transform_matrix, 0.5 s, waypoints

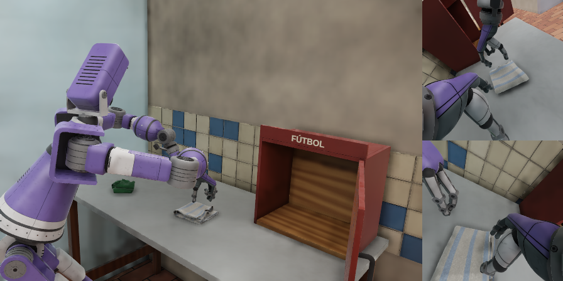R 548 28 85, -13 6 -99, 96 25 -12, 65, tips 15 7 125, 23 87 125, 7 86 125, -10 40 66. L 491 203 108, -10 7 -99, -67 74 11, 96, tips 15 13 123, 24 -106 124, 6 -107 125, -10 -40 66. Base. Camera 44 -1326 695, 36 90 -23, 93 -36 3
right matrix: -0.241 0.961 -0.134 0.548 0.966 0.250 0.058 0.028 0.089 -0.115 -0.989 0.085; gripper: 0.065; thumb: 0.015 0.007 0.125; index: 0.023 0.087 0.125; middle: 0.007 0.086 0.125; ring: -0.010 0.040 0.066
left matrix: -0.741 -0.665 -0.095 0.491 -0.671 0.738 0.069 0.203 0.024 0.115 -0.993 0.108; gripper: 0.096; thumb: 0.015 0.013 0.123; index: 0.024 -0.106 0.124; middle: 0.006 -0.107 0.125; ring: -0.010 -0.040 0.066
base: 0.000 0.000 0.000

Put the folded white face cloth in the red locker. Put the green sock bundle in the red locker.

right matrix: -0.561 0.819 -0.119 0.573 0.828 0.556 -0.075 0.079 0.005 -0.140 -0.990 0.074; gripper: 0.064; thumb: 0.015 0.006 0.125; middle: 0.007 0.087 0.125; ring: -0.010 0.040 0.067
left matrix: -0.384 -0.922 -0.041 0.359 -0.923 0.384 0.011 0.345 0.006 0.042 -0.999 0.112; thumb: 0.016 0.013 0.123
